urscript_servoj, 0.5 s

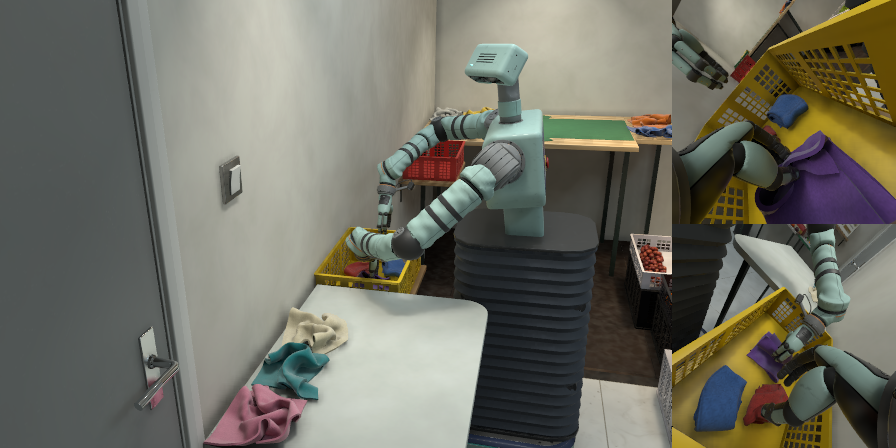R joints 69 57 -80 104 102 -50 -15, 440 -114 173, -1 -10 -99, 10 99 -10, 35, tips 13 16 105, 18 63 105, 3 63 105. L joints 48 31 -61 76 100 -56 -41, 451 37 53, 0 -4 -100, 0 100 -4, 4, tips 13 -31 105, 18 -47 105, 4 -48 106. Torso joints 243. Base. Camera -24 1922 997, 28 -89 -36, -96 -29 -3
servoj([1.2054, 0.9874, -1.3983, 1.8167, 1.7869, -0.8720, -0.2604]) # right
rq_move(144) # right
set_thumb([0.013, 0.016, 0.105]) # right
set_index([0.018, 0.063, 0.105]) # right
set_middle([0.003, 0.063, 0.105]) # right
servoj([0.8413, 0.5359, -1.0732, 1.3202, 1.7442, -0.9694, -0.7148]) # left
rq_move(243) # left
set_thumb([0.013, -0.031, 0.105]) # left
set_index([0.018, -0.047, 0.105]) # left
set_middle([0.004, -0.048, 0.106]) # left
set_torso([0.243])
set_base([0.000, 0.000, 0.0000])

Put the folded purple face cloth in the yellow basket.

set_index([0.018, 0.064, 0.106]) # right
servoj([0.8378, 0.4911, -1.0815, 1.2753, 1.7229, -0.9506, -0.7284]) # left
rq_move(255) # left
set_thumb([0.015, -0.052, 0.096]) # left
set_index([0.017, -0.035, 0.100]) # left
set_middle([0.003, -0.040, 0.102]) # left
